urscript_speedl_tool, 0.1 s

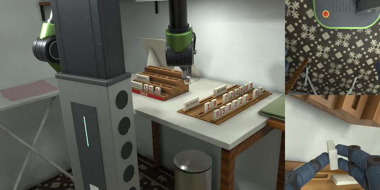R 202 413 1431, 17 88 45, 30 -48 82, 5, tips 0 -11 144, 12 12 146, -12 11 147. L -242 625 1242, 2 100 2, -66 3 -75, 126, tips 0 75 145, 12 -74 147, -12 -74 147. Base. Camera 1398, -2 33 94, 100 7 0

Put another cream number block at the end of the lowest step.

speedl(in_tool([0.207, -0.053, 0.002, 0.13, -0.18, 0.63]), a=5) # right
rq_move(255) # right
set_thumb([0.000, 0.000, 0.000]) # right
set_index([0.000, -0.011, -0.012]) # right
set_middle([0.000, 0.000, 0.000]) # right
speedl(in_tool([0.000, 0.000, 0.000, 0.00, 0.00, 0.00]), a=5) # left
rq_move(0) # left
set_thumb([0.000, 0.000, 0.000]) # left
set_index([0.000, 0.000, 0.000]) # left
set_middle([0.000, 0.000, 0.000]) # left
set_base([0.000, 0.000, 0.00])
